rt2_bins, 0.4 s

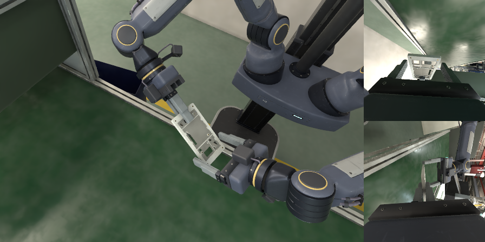R 544 -280 1063, 22 85 -47, 13 45 88, 6. L 569 -190 1025, -23 -82 -53, 96 -26 0, 89. Camera 810 -210 1503, -49 -15 -86, -47 88 12

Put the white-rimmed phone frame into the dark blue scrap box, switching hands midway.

0 118 113 133 128 128 128 254 130 144 131 128 128 128 0
